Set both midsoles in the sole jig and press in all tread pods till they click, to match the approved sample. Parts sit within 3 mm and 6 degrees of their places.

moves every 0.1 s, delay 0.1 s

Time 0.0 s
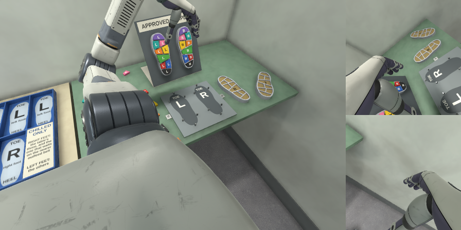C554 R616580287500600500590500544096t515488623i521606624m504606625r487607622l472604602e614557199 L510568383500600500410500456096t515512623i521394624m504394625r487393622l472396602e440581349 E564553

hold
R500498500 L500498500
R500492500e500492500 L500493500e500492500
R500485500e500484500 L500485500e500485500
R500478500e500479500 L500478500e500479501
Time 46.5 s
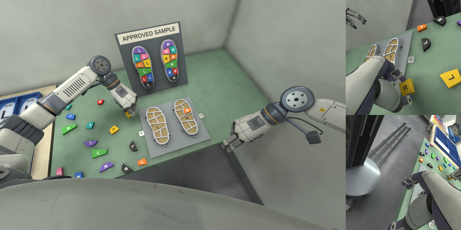C558 R562631299499600500406499466086t515496624i524598626m506598626r490540566l478539560e637569251 L455642341500600500412500548016t515475624i515431625m507457566r490460558l479460553e392598288 E510557

L529489501500460500500
L532494501500461499500
L532497502500460499500m500499499r499499499l500499499
L532499501500460500500
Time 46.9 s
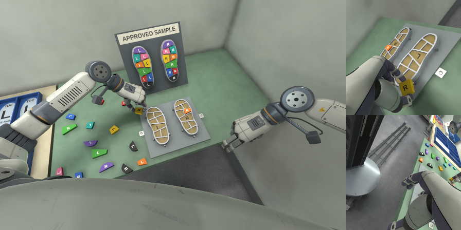C558 R562631299499600500406499467086t515496624i524598626m506598626r490540566l478539560e637569251 L466639342500600500400500499017t515475624i515431625m507457564r491459557l479459552e390600284 E510557

L533500501500460500500
L534501501500461500500m500499499r500498499
L534500501501460500500
L533500501501460500500
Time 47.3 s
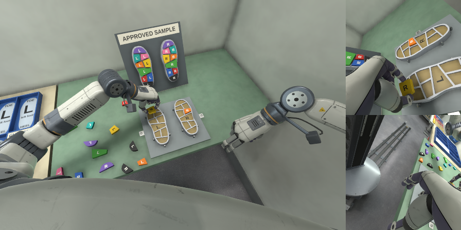C558 R562631299499600500406499467086t515496624i524598626m506598626r490540566l478539560e637569251 L480639342499600499417499444017t515475624i515431625m507455563r490458556l478458551e394606281 E510557

L532500502500460500500e549534499
L532501502500460500500
L534501501500460500500
L533502501500460501500
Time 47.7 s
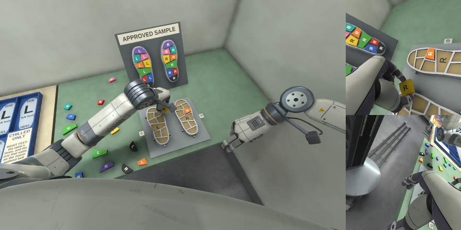C558 R562632299499600500406499466086t515496624i524598626m506598626r490540566l478539560e637569251 L495639343501600500469500405017t515475624i515431625m507455562r490457556l478458551e420623281 E510557

L532503501500461501500
L530505500500463501500
L527507500500467501500
L518507500500476501500
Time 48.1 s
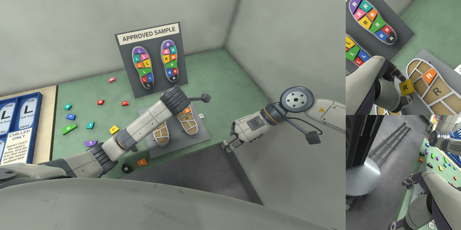C558 R562632299499600500406499466086t515496624i524598626m506598626r490540566l478539560e637569251 L508641343501600500522500402017t515475624i515431625m507455562r490457556l478458551e447628281 E510557

L509507500500485501500
L502505500500493501500
hold
hold
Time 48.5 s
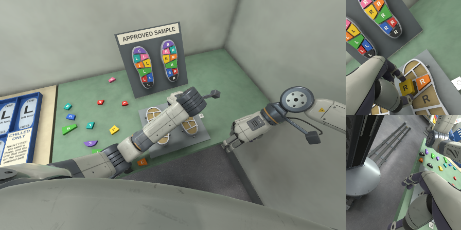C558 R562632299499600500406499466086t515496624i524598626m506598626r490540566l478539560e637569251 L510643343500600500535500406017t515476624i515431625m507455562r490457556l478458551e453628281 E510557

L500500500
L500501501
L501504501500501500500e497500503
L501508501501502501500
L500508501
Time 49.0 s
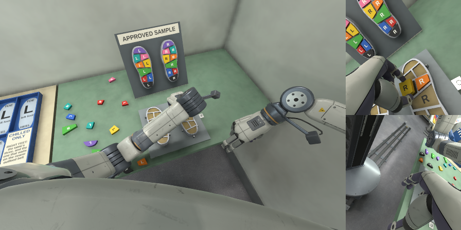C558 R562631299499600500406499467086t515496624i524598626m506598626r490540566l478539560e637569251 L510645344499600501534501406018t515476624i515431625m507455562r490457556l478458551e452627281 E510557

L500507500
L500505500
L500503500t500492498i501508498
Lt500497500i500503500
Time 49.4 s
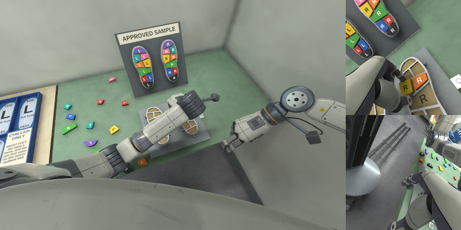C558 R562631299499600500406499467086t515496624i524598626m506598626r490540566l478539560e637569251 L510647344499600501533501406018t515476624i515431625m507455562r490457556l478458551e451628281 E510557

Lt500501500i500499500
Lt500503500i500497500
Lt500504500i500496500
hold
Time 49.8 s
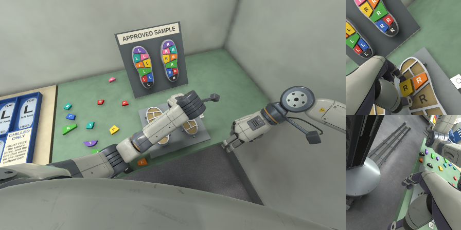C558 R562631299499600500406499467086t515496624i524598626m506598626r490540566l478539560e637569251 L510647344499600501534501406022t515479624i515428625m507455562r490457556l478458551e451628281 E510557

Lm500501503r500501502l500501501
Lm500502507r500501504l501503503
Lm500501508r500503505l500502505
Lm500501507r500501506l500501503
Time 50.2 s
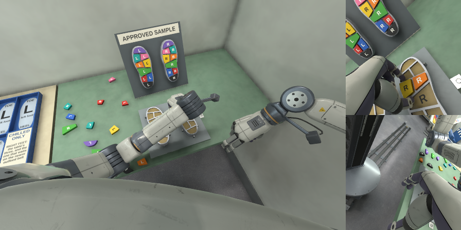C558 R562631299499600500406499466086t515496624i524598626m506598626r490540566l478539560e637569251 L510647344499600501534501406024t515481625i514427626m507457569r490459560l479461554e451628281 E510557

L500499500m500500505l500500502
L500494500m500500502r500499503l501500502
L500488501m499499502r500500502
L497488505503500501500r500500502
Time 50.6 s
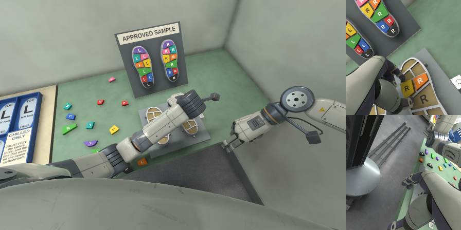C558 R562631299499600500406499466086t515496624i524598626m506598626r490540566l478539560e637569251 L510645344499600501534501406024t515481625i514426626m507457573r490459564l479461557e451628281 E510557

L495493510507500502500l500500502
L493499512508500502500m500500501r500501501
L492503512507500502500l500500502
L495508507
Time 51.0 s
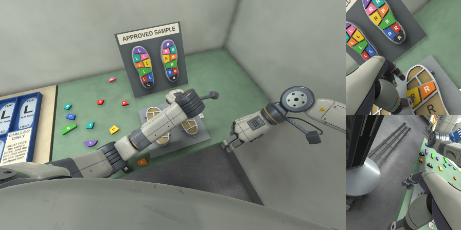C558 R562631299499600500406499466086t515496624i524598626m506598626r490540566l478539560e637569251 L508643348496599510533511406025t515481625i515426626m506456574r490460566l479461559e450627282 E510557

L499512503
L500515500
L499520500500500501500
L498520501
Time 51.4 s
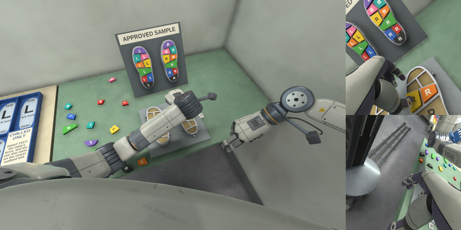C558 R562631299499600500406499466086t515496624i524598626m506598626r490540566l478539560e637569253 L508645351497599513533513407023t513479624i515426626m506457574r490460566l479461560e448628283 E510557

L498520501t503501501
L498519502t503502502
Lt504503502
L497516502
L497505502t505504502
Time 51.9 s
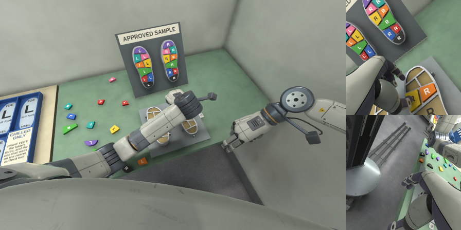C558 R562631299499600500406499466086t515496624i524598626m506598626r490540566l478539560e637569253 L508645350498599512533512406022t513478624i515426626m506457574r490460566l479461560e449628283 E510557

L496493501501500502500e496497504
L490488495501504501500
L481486485501508500500t500500499
L467491472500514500500t498498499
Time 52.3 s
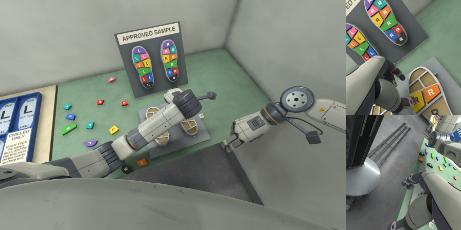C558 R562632298499600500406499466086t515496624i524598626m506598626r490540566l478539560e637569251 L504641347497599512529512405026t517482625i515426626m506457574r490460566l479461560e442627281 E510557

L456496465499518500500
L450500463498520500500e424493471
L449500466497520500500e420482471
L446500469497521500500e415467469
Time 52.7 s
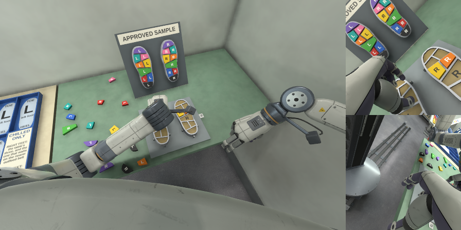C558 R562631299499600500406499467086t515496624i524598626m506598626r490540566l478539560e637569251 L486640333500599511503511401024t516481624i515426626m506457574r490460566l479461560e413624270 E510557

L445500474497522500500e413450468
L445501480498521500500e418436470
L447501487498519500500e429425475
L456500490498516501500e446425483
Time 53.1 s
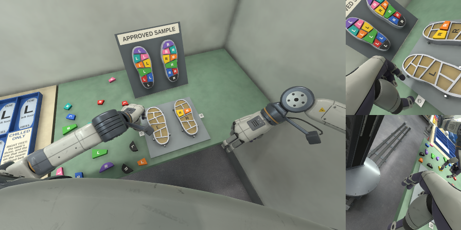C558 R562631299499600500406499467086t515496624i524598626m506598626r490540566l478539560e637569251 L463640323502600507473507404024t516480624i515426626m506457574r490460566l479461560e378599257 E510557

L468499490499511501500e463432492
L474500489499508500500e474436498
L474500489499507500500e479426507
L476500490500507500500e489412526
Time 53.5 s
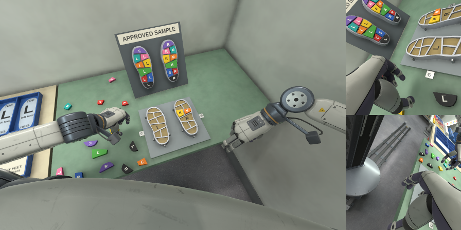C558 R562631299499600500406499467086t515496624i524598626m506598626r490540566l478539560e637569251 L450640319502600505458506409024t515480624i515426626m506457574r490460566l479461560e367577255 E510557

L482500488500507500500e502409541
L484500486499507501500e510427534
L485500485498506501500
L483499485499505500500
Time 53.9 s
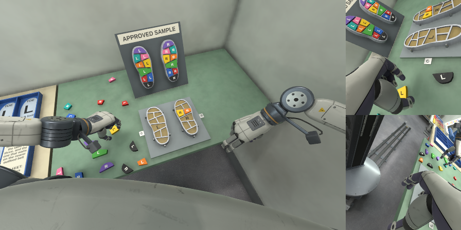C558 R562632298499600500406499467086t515496624i524598626m506598626r490540566l478539560e637569251 L441640312502600504448504415024t515480624i515426626m506457574r490460566l479461560e367538268 E510557

L483500485499505500500
L479500479500507500500
L476500470499510501500
L475500464499512501500
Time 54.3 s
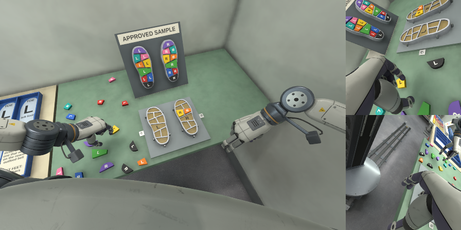C558 R562631299499600500406499467086t515496624i524598626m506598626r490540566l478539560e637569251 L434640306502600503442504419024t515480624i515426626m506457574r490460566l479461560e368531265 E510557

L480501469499510501500
L486501477499507501500
L488501482499506501500
L489500483499506500500
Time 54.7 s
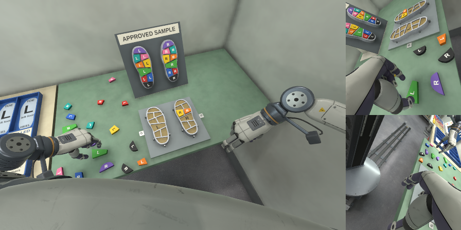C558 R562631299499600500406499467086t515496624i524598626m506598626r490540566l478539560e637569252 L425640293501600502430502429024t515480624i515426626m506457574r490460566l479461560e367525250 E510557

L489500482499505500500
L488500481499505501500
L487502481499506501500
L487503481499507501500
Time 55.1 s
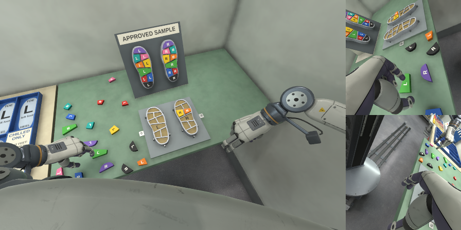C558 R562631299499600500406499467086t515496624i524598626m506598626r490540566l478539560e637569251 L420640285501600501424501435024t515480624i515426626m506457574r490460566l479461560e366528232 E510557

L487503481500508500500
L487502481500508500500
L489504484499507500500
L492507488499506501500
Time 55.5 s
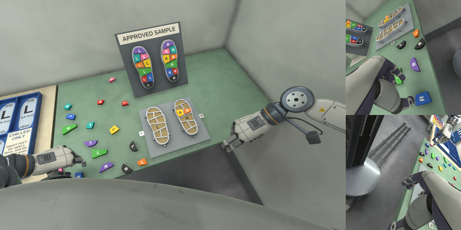C558 R562631299499600500406499467086t515496624i524598626m506598626r490540566l478539560e637569251 L415641278500600501418501443024t515480624i515426626m506457574r490460566l479461560e368532218 E510557

L495507493
hold
L499500500
hold
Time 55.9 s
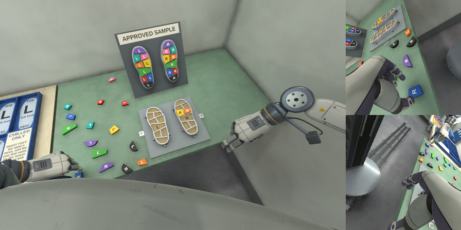C558 R562631299499600500406499467086t515496624i524598626m506598626r490540566l478539560e637569251 L413643274499600500415499447024t515480624i515426626m506457574r490460566l479461560e369533215 E510557

L500501500
L499509500
L499518500500501499500
L499521501
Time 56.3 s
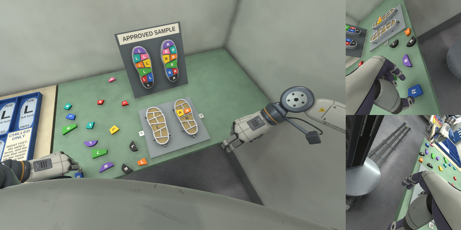C558 R562631299499600500406499466086t515496624i524598626m506598626r490540566l478539560e637569251 L413646274500600500415499447024t515480624i515426626m506457574r490460566l479461560e368536217 E510557

L499519501
L500515500
L501511500t499497500i500505500
L500505500t500488500i501513500
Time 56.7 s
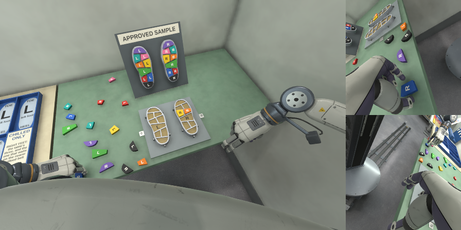C558 R562631299499600500406499466086t515496624i524598626m506598626r490540566l478539560e637569251 L413653274500600500415500448024t515480624i515426626m506457574r490460566l479461560e366541221 E510557

Lt500488500i501513500
Lt500490500i500507500
L500500500t500499499i500504499
Lt500495498i501509497m500500499r500500499l500500499
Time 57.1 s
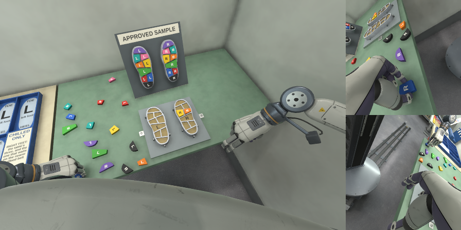C558 R562631299499600500406499466086t515496624i524598626m506598626r490540566l478539560e637569251 L413654274500600500415500448011t515472625i515435627m506457574r490460566l479461560e366541221 E510557

Lt501491497i502513496m500500497r500500497l501500497
Lt501488497i502512496
Lt501487497i502512497m500500497r500500497
Lm500500497r500500497l501500497e499497506
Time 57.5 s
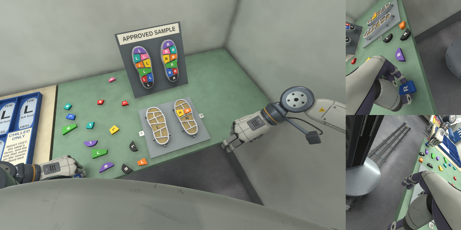C558 R562631299499600500406499466086t515496624i524598626m506598626r490540566l478539560e637569251 L413654274500600500415500448011t515473624i516437625m506456572r490460563l479461557e366541221 E510557

Lm500500497e497491514
Lm500500497r500500497e497489518
Lm500500497r500500497l500500498e498492517
Le498492515
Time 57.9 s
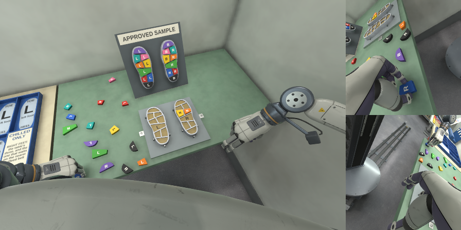C558 R562632299499600500406499466086t515496624i524598626m506598626r490540566l478539560e637569251 L413654274500600500415500448011t515473624i516437626m506456569r491460560l480461554e365539225 E510557

Lm500500497r500499498l500499498e499494514
Le499494512
Lm500500497r499499499l500499499e499494510
Le499494510
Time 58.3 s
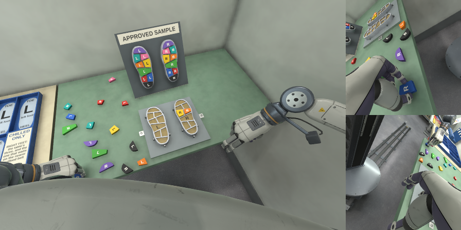C558 R562631299499600500406499466086t515496624i524598626m506598626r490540566l478539560e637569251 L413654274500600500415500448011t515473624i516437626m506456565r491460558l479460552e364535232 E510557

Lm500499498r499499499l500499499e500497511
Le500496511
Le500496511
Lt502487496r500498499l500499499e500496511
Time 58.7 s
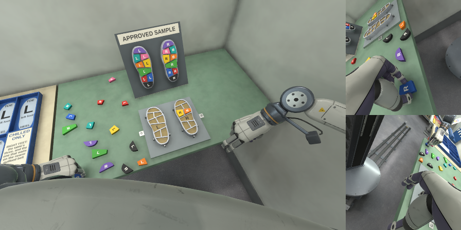C558 R562631299499600500406499466086t515496624i524598626m506598626r490540566l478539560e637569251 L413654274500600500415500448011t515473624i516437626m506455563r490459557l479459551e364534236 E510557

Le500496511
L500496500
L500488500t501489497
L502480501
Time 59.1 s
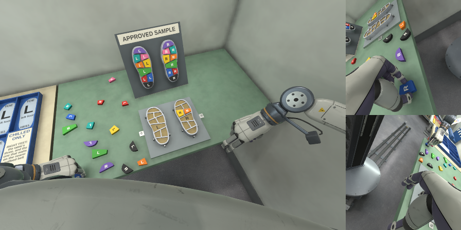C558 R562632299499600500406499466086t515496624i524598626m506598626r490540566l478539560e637569251 L413653274500600500415500448011t516472624i516437626m506455563r490457556l478458551e365532240 E510557

L505475504
L513474514
L528476527
L538483536
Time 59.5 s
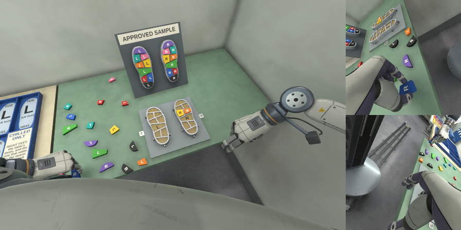C558 R562632299499600500406499466086t515496624i524598626m506598626r490540566l478539560e637569252 L417642278500600500415500448011t516472624i516437626m506455563r490457556l478458551e367522243 E510557

L539492538
L539497539
L541499538e497528536
L543500536e494544524
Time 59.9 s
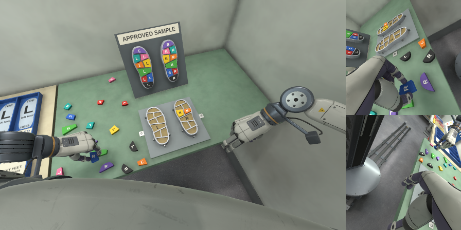C558 R562632299499600500406499466086t515496624i524598626m506598626r490540566l478539560e637569251 L434639294500600499415500448011t516472624i516437626m506455563r490457556l478458551e367530259 E510557

L548500532e491568510
L551499527
L554498520
L556499515e523606507
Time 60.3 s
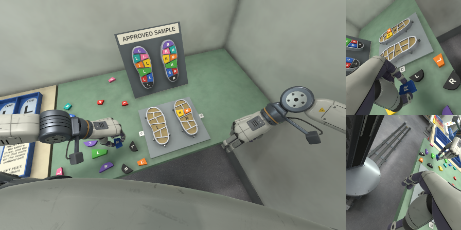C558 R562631299499600500406499466086t515496624i524598626m506598626r490540566l478539560e637569251 L454639306500600499415500448011t516472624i516437626m506455563r490457556l478458551e366566261 E510557

L559499512e538596518
L562500511500501500500e551583528
L561500514
L560500517
